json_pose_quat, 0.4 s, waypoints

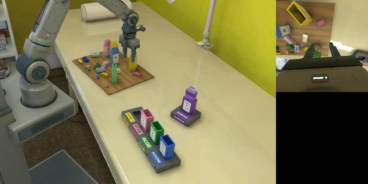R 549 -90 151, 0 0 -100, -2 -100 0, 51. Base. Camera -377 -1025 886, 59 55 -59, 70 -71 4
{"arm": {"position": [0.549, -0.090, 0.151], "rotation": [0.002, 1.000, -0.009, 0.002], "gripper": 0.051}, "base": [0.000, 0.000, 0.000]}

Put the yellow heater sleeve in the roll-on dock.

{"arm": {"position": [0.604, -0.002, 0.146], "rotation": [0.004, 0.975, 0.224, 0.000]}}
